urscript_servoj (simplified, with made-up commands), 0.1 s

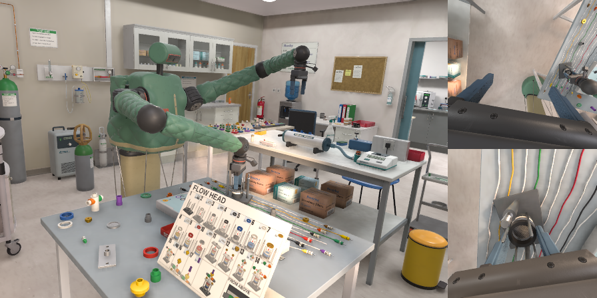R joints 90 25 -108 108 -96 72 -119, 678 27 78, 0 0 -100, 38 -93 0, 52. L joints 135 58 -118 96 114 -99 35, 743 433 547, 0 0 -100, 0 -100 0, 110. Torso joints 757. Base. Camera 1641 -1220 642, -63 74 -23, 75 66 5
right: servoj([1.5757, 0.4447, -1.8933, 1.8813, -1.6775, 1.2605, -2.0726])
right: rq_move(134)
left: servoj([2.3625, 1.0044, -2.0578, 1.6825, 1.9836, -1.7240, 0.6090])
left: rq_move(0)
set_torso([0.757])
set_base([0.000, 0.000, 0.0000])

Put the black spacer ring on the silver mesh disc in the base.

right: servoj([1.5759, 0.4419, -1.8993, 1.8801, -1.6790, 1.2574, -2.0709])
right: rq_move(148)
left: servoj([2.3643, 1.0030, -2.0567, 1.6798, 1.9853, -1.7270, 0.6083])
set_torso([0.754])
set_base([0.000, 0.000, 0.0002])
